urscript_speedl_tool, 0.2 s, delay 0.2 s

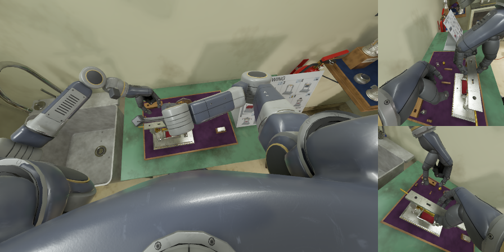R -92 494 221, -15 98 -12, -18 9 98, 21, tips 15 28 124, 24 65 125, 6 64 125, -10 43 56, -22 42 51. L -160 500 293, 26 91 -33, -78 0 -63, 22, tips 15 -21 125, 15 -73 125, 6 -44 74, -10 -40 66, -22 -39 60. Base. Head -9 67. Camera 751, 0 92 38, 100 0 0

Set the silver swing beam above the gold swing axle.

speedl(in_tool([0.000, 0.000, 0.000, 0.00, 0.00, 0.00]), a=5) # right
rq_move(239) # right
set_thumb([0.000, 0.000, 0.000]) # right
set_index([0.000, 0.000, 0.000]) # right
set_middle([0.000, 0.000, 0.000]) # right
set_ring([0.000, 0.000, 0.000]) # right
set_little([0.000, 0.000, 0.000]) # right
speedl(in_tool([0.000, 0.000, 0.000, 0.00, 0.00, 0.00]), a=5) # left
rq_move(196) # left
set_thumb([0.000, 0.000, 0.000]) # left
set_index([0.000, 0.000, 0.000]) # left
set_middle([0.000, 0.000, 0.000]) # left
set_ring([0.000, 0.000, 0.000]) # left
set_little([0.000, 0.000, 0.000]) # left
set_base([0.000, 0.000, 0.00])
set_head([0.00, 0.00])
